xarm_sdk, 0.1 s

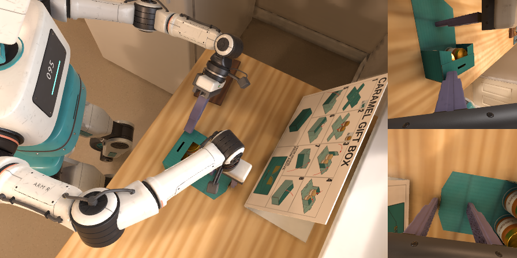R 580 -183 14, 2 -1 -100, -86 51 -2, 63. L 478 -54 83, -42 -65 -64, -29 -57 77, 0. Base. Camera 526 -416 925, -4 39 -92, 100 3 -3
right.set_servo_cartesian([579.9, -182.6, 14.3, -178.6, 0.3, -120.5])
right.set_gripper_position(415)
left.set_servo_cartesian([477.9, -54.3, 82.7, 129.8, 2.6, -30.5])
left.set_gripper_position(0)
base.move(0.0, 0.0, 0.0)

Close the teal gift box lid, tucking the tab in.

right.set_servo_cartesian([580.2, -182.8, 13.3, -180.4, 0.2, -120.5])
right.set_gripper_position(417)
left.set_servo_cartesian([478.3, -54.5, 79.8, 130.1, 2.7, -30.3])
